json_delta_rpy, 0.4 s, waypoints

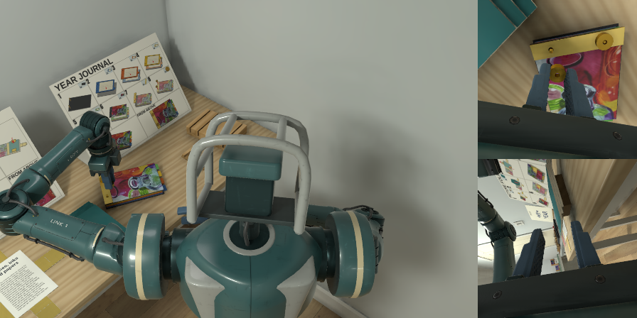R 294 166 64, -1 99 -17, 6 -17 -98, 34. L 415 388 74, -2 -1 -100, 100 -7 -2, 19. Base. Camera -556 30 1071, 73 -1 -68, -1 -100 0

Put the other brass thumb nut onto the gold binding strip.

{"right": {"position": {"x": 0.1, "y": -0.1, "z": -0.1}}, "left": {"position": {"x": -12.0, "y": 11.3, "z": -12.0}, "rotation": {"roll": 0.2, "pitch": -1.0, "yaw": 36.3}, "grip": 0.00}, "base": {"forward": -0.2, "left": -0.1, "turn_left": 0.0}}
